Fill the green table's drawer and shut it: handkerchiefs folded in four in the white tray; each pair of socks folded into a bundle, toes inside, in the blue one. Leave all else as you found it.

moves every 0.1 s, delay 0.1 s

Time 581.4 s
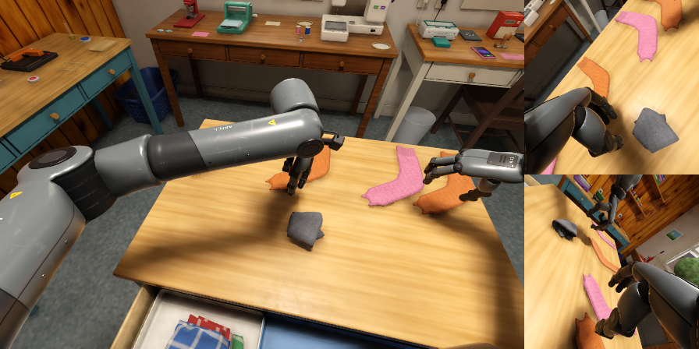C549 R607607342496597524419483556066t517506623i527588625m506588625r487541567e600608250 L519612345483591464455460420030t517476623i526430624m506430624r487460567e432564306 E493549

L476495499507511497500
L476497499506510497500
L477498499506509497500
L478499499505507497500
L482499498504506498500
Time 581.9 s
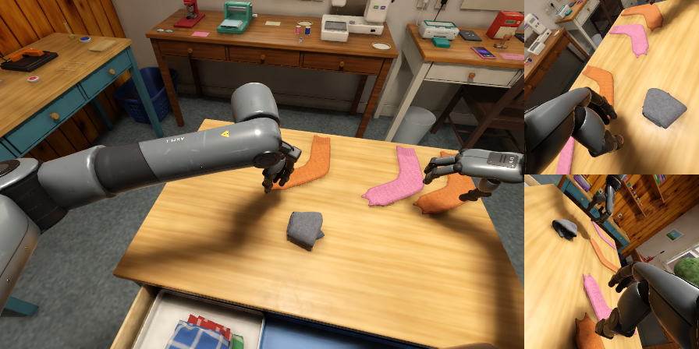C549 R607607342496597524419483556066t517506623i527588625m506588625r487541567e600608250 L508610345483596477440471425030t517476623i526430624m506430624r487460567e419565302 E493549

L489500499
hold
L500500500500500500500
hold
B500500498
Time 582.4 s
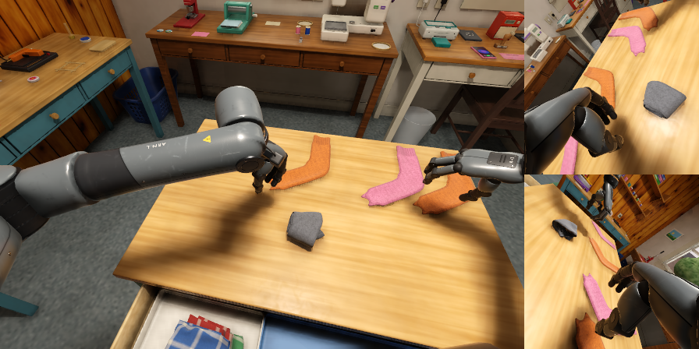C549 R607607342496597524419483556066t517506623i527588625m506588625r487541567e600608249 L504610345483597481437474427030t517476623i526430624m506430624r487460567e413566299 E493549

B500500488
B500500471
R502500499 L502500500 B500500454
B500500447
B500500453
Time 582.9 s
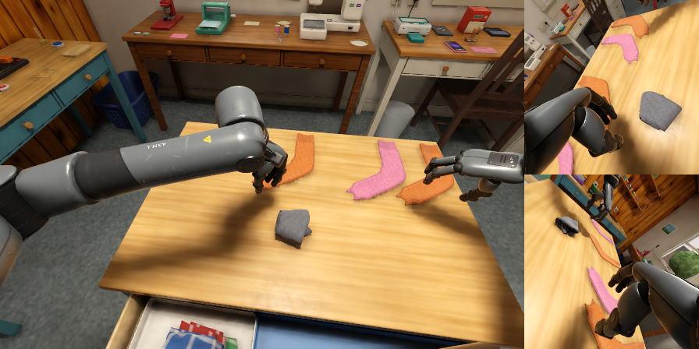C549 R607607342496597524419483556066t517506623i527588625m506588625r487541567e600608249 L504610345483597481437474427030t517476623i526430624m506430624r487460567e414566299 E493549

B500500470
hold
R497499501 L497500501
hold
hold
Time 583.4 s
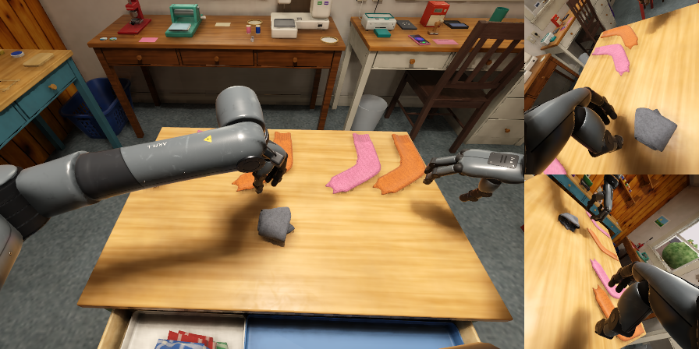C549 R607607342496597524419483556066t517506623i527588625m506588625r487541567e600608249 L504610345483597481437474427030t517476623i526430624m506430624r487460567e414565299 E493549

hold
R500500500
hold
hold
hold
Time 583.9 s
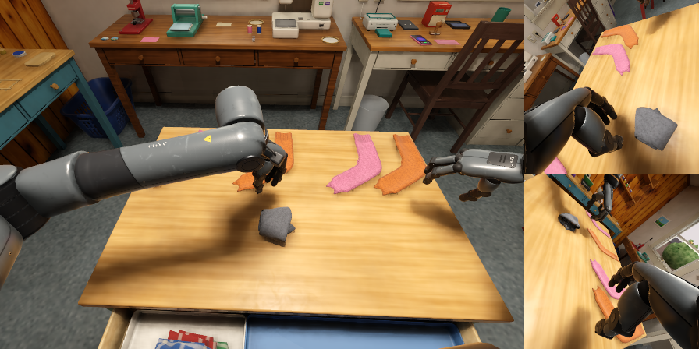C549 R607607342496597524419483556066t517506623i527588625m506588625r487541567e600608250 L504610345483597481437474427030t517476623i526430624m506430624r487460567e414566299 E493549

hold
R499500505501499499500t500505500i500495500m500496500 L505500501501501500500t500504500i500496500m500496500
R499500511502498499500t500511500i499490500m500490500 L510500502502502499500
R499500514502497499500t500513500i499488500m500488500 L514500503503502499500
R498501515502497498500t500502500i500497500m500496500 L515500503503503499500
R497501517502496498500t500506500i500497500m500498500r500500499 L516500503503503499500
